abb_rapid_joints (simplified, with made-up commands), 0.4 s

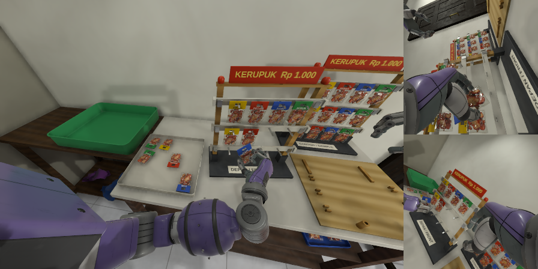R joints 94 54 -41 77 111 -67 -46, 615 -242 1043, 23 36 -91, 48 77 42, 30, tips 15 24 124, 21 69 125, 3 69 125, -12 70 121. L joints 48 12 -56 110 -61 -72 5, 539 53 889, 70 67 -25, -71 62 -33, 48, tips 15 -16 125, 24 -79 125, 6 -78 125, -10 -41 61. Torso joints 382. Base. Head 29 40. Camera 175 42 1271, 67 37 -64, 49 -87 0
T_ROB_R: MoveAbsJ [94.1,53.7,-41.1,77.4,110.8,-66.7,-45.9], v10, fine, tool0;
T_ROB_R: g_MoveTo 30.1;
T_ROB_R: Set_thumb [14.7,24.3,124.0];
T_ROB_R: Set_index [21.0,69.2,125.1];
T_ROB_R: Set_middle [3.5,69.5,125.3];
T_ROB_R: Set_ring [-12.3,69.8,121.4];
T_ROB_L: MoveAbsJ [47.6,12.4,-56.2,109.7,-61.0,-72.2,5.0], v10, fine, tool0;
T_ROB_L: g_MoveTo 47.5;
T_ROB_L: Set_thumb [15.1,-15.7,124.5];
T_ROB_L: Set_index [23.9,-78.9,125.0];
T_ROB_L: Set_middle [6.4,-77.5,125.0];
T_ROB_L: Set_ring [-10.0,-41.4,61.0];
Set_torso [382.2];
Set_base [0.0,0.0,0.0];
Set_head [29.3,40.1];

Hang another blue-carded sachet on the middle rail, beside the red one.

T_ROB_R: MoveAbsJ [94.0,53.7,-41.1,77.4,110.9,-66.6,-46.0], v10, fine, tool0;
T_ROB_R: Set_thumb [14.6,23.5,124.0];
T_ROB_R: Set_index [21.0,69.9,125.6];
T_ROB_R: Set_middle [3.5,69.6,125.3];
T_ROB_R: Set_ring [-12.8,69.7,122.0];
T_ROB_L: MoveAbsJ [61.2,12.3,-58.8,104.2,-36.3,-61.8,-18.1], v300, fine, tool0;
T_ROB_L: g_MoveTo 32.9;
T_ROB_L: Set_thumb [15.0,-19.5,123.8];
T_ROB_L: Set_index [23.8,-78.1,124.8];
T_ROB_L: Set_middle [6.4,-75.4,124.6];
T_ROB_L: Set_ring [-10.0,-41.5,61.1];
Set_base [0.1,-0.1,0.0];
Set_head [29.3,40.0];
